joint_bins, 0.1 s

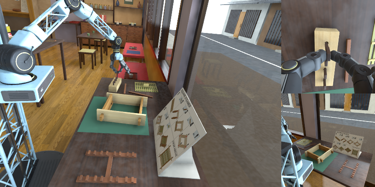R joints -59 52 -22 81 18 49 51, 630 558 129, 7 -2 -100, 95 -29 8, 2, tips 0 -14 175, 30 108 170, 0 11 177, -30 109 169. Torso joints 545. Camera 479 -937 663, 23 86 -45, 97 -21 9

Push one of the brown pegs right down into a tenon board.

130 121 128 132 125 128 121 0 128 128 128 128 128 128 128 128 128 128 126 129 128
